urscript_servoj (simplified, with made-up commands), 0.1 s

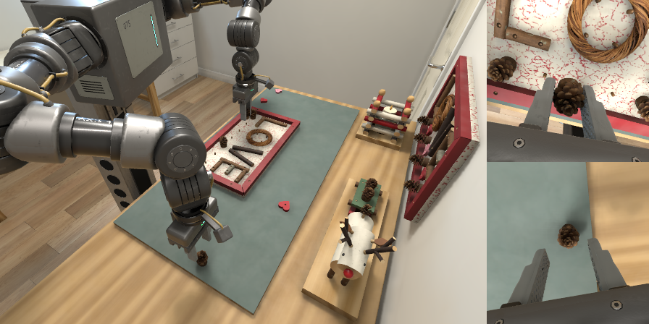R joints 111 64 -127 102 -71 6 -39, 459 -499 92, 0 0 -100, -26 -97 0, 45. L joints 101 7 -111 108 -68 5 -5, 452 55 93, 1 0 -100, -26 -96 -1, 29. Torso joints 752. Base. Camera 619 -780 630, -15 72 -68, 98 21 0
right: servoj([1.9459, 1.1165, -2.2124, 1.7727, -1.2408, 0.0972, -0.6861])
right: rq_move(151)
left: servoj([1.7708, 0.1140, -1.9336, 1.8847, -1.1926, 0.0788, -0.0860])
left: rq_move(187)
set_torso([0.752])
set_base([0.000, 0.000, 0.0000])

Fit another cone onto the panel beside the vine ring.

right: servoj([1.9475, 1.1122, -2.2117, 1.7729, -1.2437, 0.0964, -0.6822])
left: servoj([1.7379, 0.0693, -1.9443, 1.9080, -1.1766, 0.0406, -0.0206])
left: rq_move(255)
set_base([0.000, 0.000, 0.0001])
